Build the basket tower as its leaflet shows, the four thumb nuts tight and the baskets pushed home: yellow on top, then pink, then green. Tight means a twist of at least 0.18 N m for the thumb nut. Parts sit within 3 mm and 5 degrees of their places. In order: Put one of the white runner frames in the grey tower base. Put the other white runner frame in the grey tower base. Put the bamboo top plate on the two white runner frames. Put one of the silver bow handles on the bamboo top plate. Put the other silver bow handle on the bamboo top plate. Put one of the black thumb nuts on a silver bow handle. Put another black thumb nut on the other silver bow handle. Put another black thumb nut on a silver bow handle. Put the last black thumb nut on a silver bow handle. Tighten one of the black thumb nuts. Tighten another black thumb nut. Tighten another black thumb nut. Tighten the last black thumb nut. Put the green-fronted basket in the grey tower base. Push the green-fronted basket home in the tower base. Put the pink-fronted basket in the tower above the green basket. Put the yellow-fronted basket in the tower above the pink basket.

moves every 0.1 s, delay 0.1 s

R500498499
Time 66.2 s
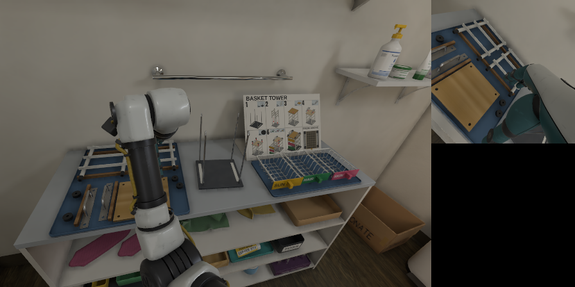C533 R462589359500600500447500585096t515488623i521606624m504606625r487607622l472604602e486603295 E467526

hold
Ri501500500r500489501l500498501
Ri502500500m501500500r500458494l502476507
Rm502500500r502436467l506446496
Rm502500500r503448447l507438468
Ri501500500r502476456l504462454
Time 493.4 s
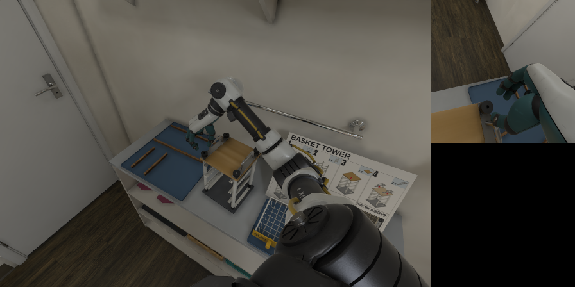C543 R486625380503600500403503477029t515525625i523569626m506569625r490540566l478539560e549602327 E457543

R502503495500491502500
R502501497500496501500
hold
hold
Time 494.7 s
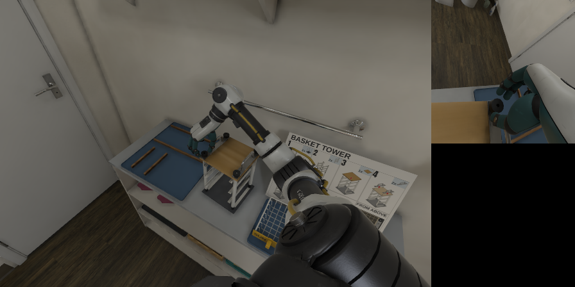C543 R487631379500600500406500465029t515525625i523569626m506569625r490540566l478539560e549604325 E457543

hold
hold
hold
R500499498t500506500i501494500m500496501
R501500498
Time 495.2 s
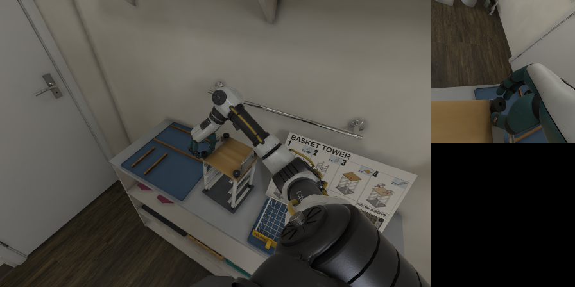C543 R487633379500600500406500465029t515525625i523569626m506569625r490540566l478539560e549604325 E457543

Ri500493500m500495500
R500499499500504500500t500502499i500498499m500499499
R500499499500521500500t501506498i499497498m500498498r500500499l501500499
R500499499500539499500t501512497i499495498m500496498r500500497l501500497
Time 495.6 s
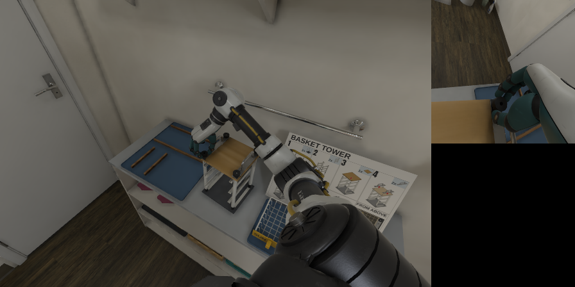C543 R487633379500600500405500470021t515528625i524564626m506565625r490540566l478539560e550604325 E457543

R500498498500548500500t501513496i499493498m500495498
R499498498501548501500r500500497
R499498498501549501500t502510497r500500497l500500498
R498498499500551500500t503511497m500494498l501500498
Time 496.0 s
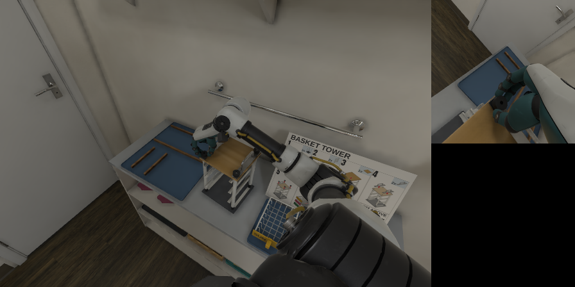C543 R488633379500600500406500534018t514531624i524564625m506564625r490540562l479539557e564603318 E457543

R498498499500551500500i498492498r500500497l501501498
R498498499500552500500t503512497r500500497l500501498
R499498499500549500500t502509498i499495499m500496499r500500498
R499498499500532499500t500503499i500498499m500499499r500500501l500499500
